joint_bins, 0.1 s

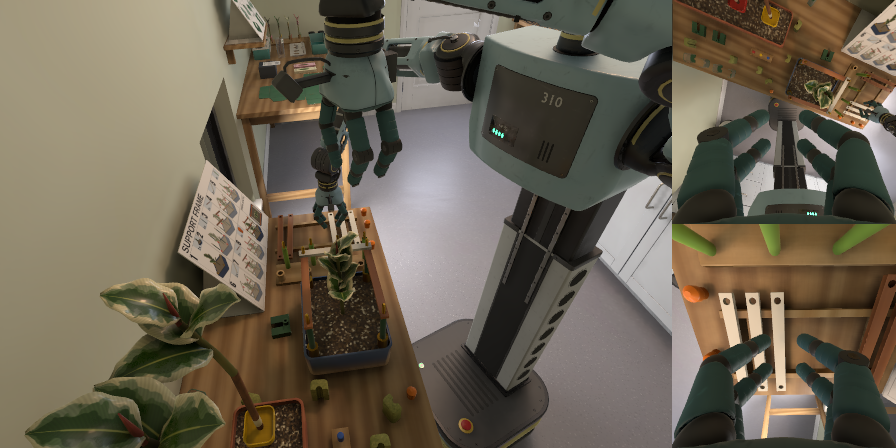R joints 65 81 -114 99 -107 43 -133, 325 -438 84, 1 0 -100, 94 -35 1, 26, tips 18 -21 131, 19 21 131, -19 21 131, -19 -21 131. L joints 132 11 -108 66 -49 99 -38, 484 39 595, 0 0 -100, 0 -100 0, 30, tips 19 23 131, 19 -23 131, -19 -23 131, -19 23 131. Torso joints 824. Base. Camera 676 389 834, -31 -69 -65, -89 45 -6

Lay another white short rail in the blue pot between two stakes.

122 121 125 120 128 120 129 59 128 128 128 128 128 128 128 128 128 128 128 128 128 128 128 128 128 128 128 68 128 128 128 128 128 128 128 128 128 128 128 128 128 128 128 128
